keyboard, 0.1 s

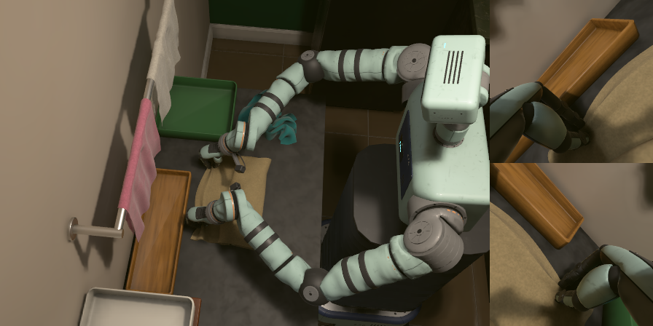R -82 1456 755, -2 100 0, -99 -2 14, 3, tips 13 27 105, 18 42 105, 4 44 106. L -108 1456 569, -2 100 0, 100 2 -7, 5, tips 12 -21 105, 18 -38 104, 3 -40 105. Base. Camera 1471, 1 89 46, 100 -2 0

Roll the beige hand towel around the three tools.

R> x3 middle 0 -2 0 L> x5 thumb 1 -8 -2 index -1 3 -2 middle 0 0 -2
